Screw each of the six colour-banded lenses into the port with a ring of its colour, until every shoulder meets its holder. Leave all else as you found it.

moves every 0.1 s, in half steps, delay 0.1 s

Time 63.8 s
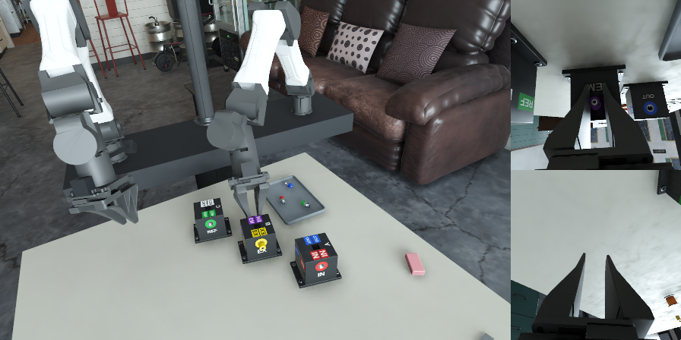C534 R429611373513594468598482487024 L489626382512573433597506524016

L515538514508496493500
L481510500499500503500
L457480485489504512500
L446460474484508516500
L450454473486508515500
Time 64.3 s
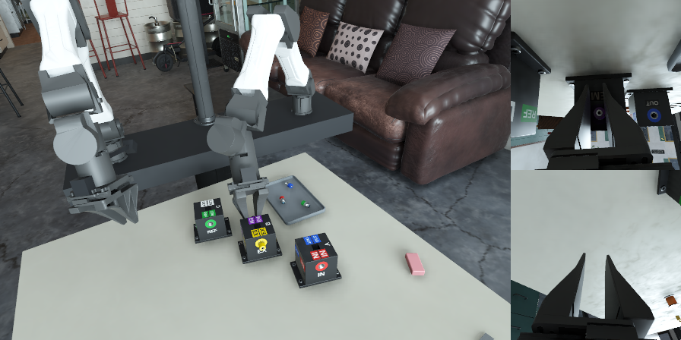C534 R429611373513594468598482487024 L486628381509572432597510523016

L453446474486508513500
L452440472
L452434472
L454426472
L459426474484508514500
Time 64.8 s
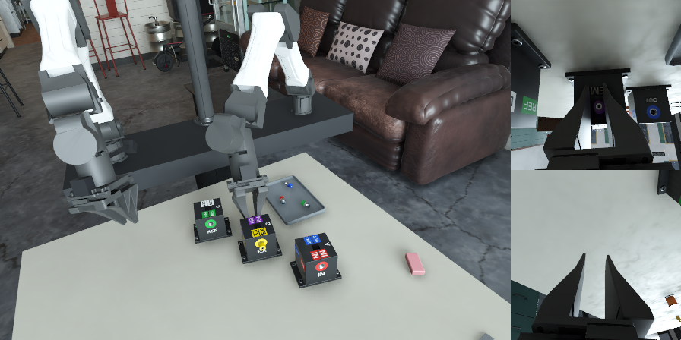C534 R429611373513594468598482487024 L486626381509573433597509523016

L489450487491504505500
L522482503500498494500
L543510515508494487500
L554524521511492483500
L557534523
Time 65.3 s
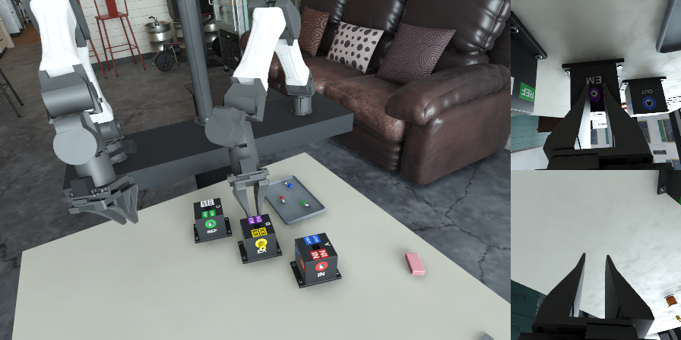C534 R429611373513594468598482487024 L489623382512574434597505524016

L555540523
L555548523
L555552525515490482500
L557558524
L552558522514492485500
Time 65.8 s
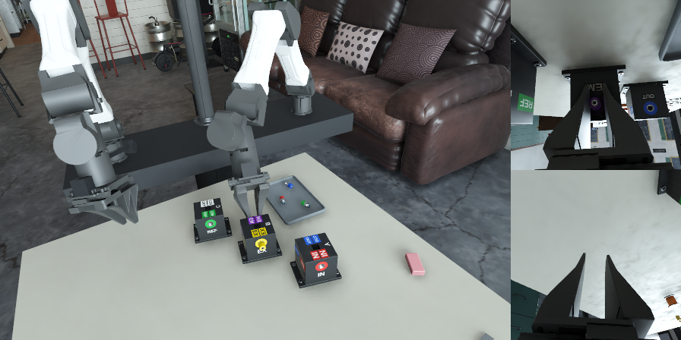C534 R429611373513594468598482487024 L489627381512573433597506524016

L517536511506496494500
L478510499499500504500
L454482482491504512500
L446464472484508516500
L448456472484508516500
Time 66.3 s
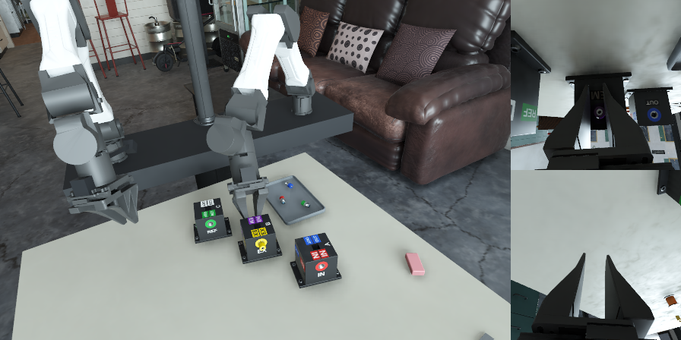C534 R429611373513594468598482487024 L486628381509573432597509523016

L450448471
L450440471
L452434470
L452428472
L452424472
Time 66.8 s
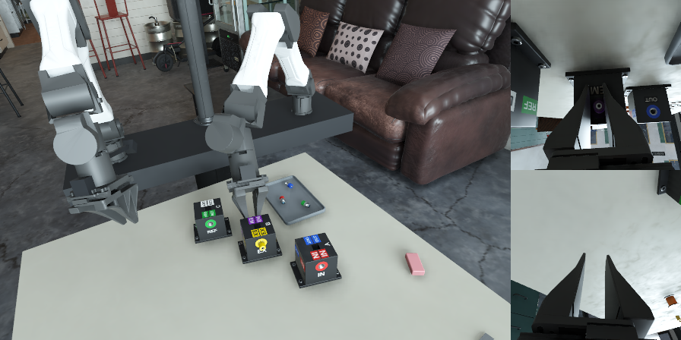C534 R429611373513594468598482487024 L486625381509573433597509523016

L452430472
hold
hold
hold
L487468488491504505500
L520488504501500496500
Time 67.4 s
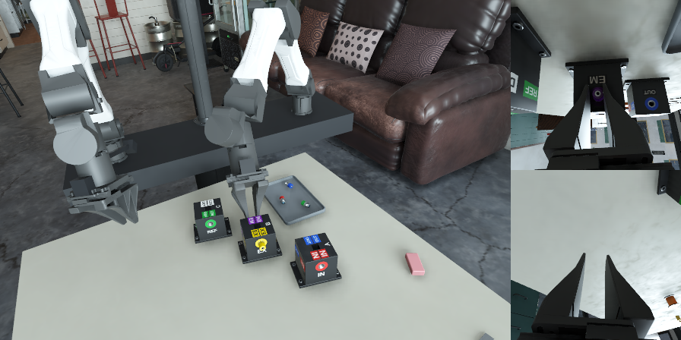C534 R429611373513594468598482487024 L487623381510573433597509523016

L541508513508494487500
L552524520511492483500
L554532521511492483500
L554540521
L555548525
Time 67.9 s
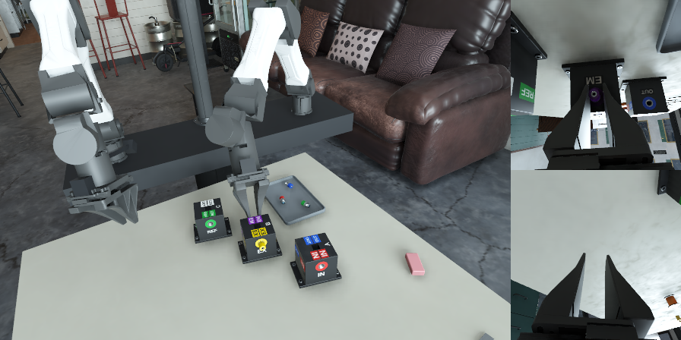C534 R429611373513594468598482487024 L489624381512574434597506524016

L554556526
L554562528515490482500
L549562525516490484500
L517548511510496492500
L480528496501502504500
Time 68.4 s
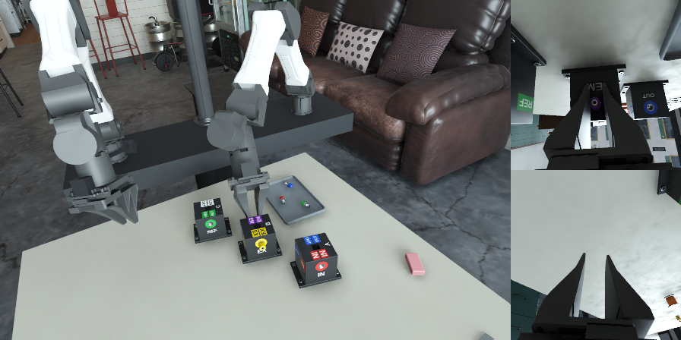C534 R429611373513594468598482487024 L489626381512572432597506524016

L455500482492504513500
L445478470485506518500
L445470469484508516500
L447462470484508516500
L449452469
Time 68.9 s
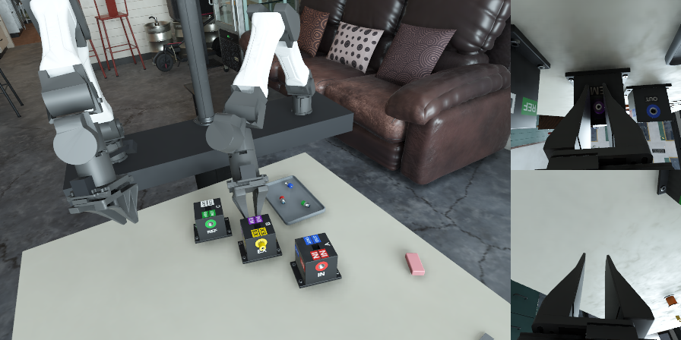C534 R429611373513594468598482487024 L486626381509572432597509523016

L449444469
L451436468
L451428468
L451430468
hold
